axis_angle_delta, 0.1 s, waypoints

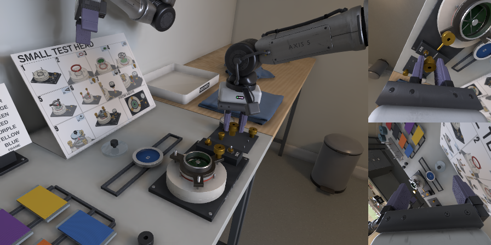R 375 42 314, 3 54 -84, 37 -79 -50, 94. L -5 232 141, 0 -1 -100, 98 -22 0, 26. Base. Camera 204 797 464, -13 -87 -49, -99 11 6

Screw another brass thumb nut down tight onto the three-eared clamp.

right position: 0.1 -0.1 0.0
left position: 2.2 2.6 0.4; rotation: 0.07 -0.11 0.99 4.0; gripper: 1.5
base: 0.0 0.0 0.0
